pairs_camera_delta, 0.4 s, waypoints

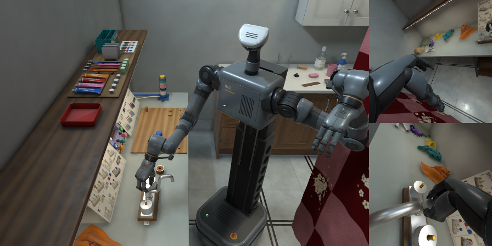R -178 305 1318, 0 81 59, -59 48 -65, 24, tips 17 27 123, 25 68 125, 6 66 124, -14 43 56. L 486 62 947, 0 80 60, 69 -43 58, 96, tips 17 13 122, 29 -106 123, 6 -107 125, -18 -107 121. Base. Camera 1158, 0 -80 -60

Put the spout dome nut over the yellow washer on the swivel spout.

R: position x=+0 y=-1 z=-1 rotation rx=+0.0 ry=+11.6 rz=+8.6 grip=-15 thumb thumb_x=+2 thumb_y=+19 thumb_z=-6 index index_x=-1 index_y=-12 index_z=-3 middle middle_x=+0 middle_y=-9 middle_z=-3 ring ring_x=+0 ring_y=+0 ring_z=+0 | L: position x=+0 y=+0 z=+1 rotation rx=-0.2 ry=+0.1 rz=+0.0 | base forward=+0 left=+0 turn_left=+0.0
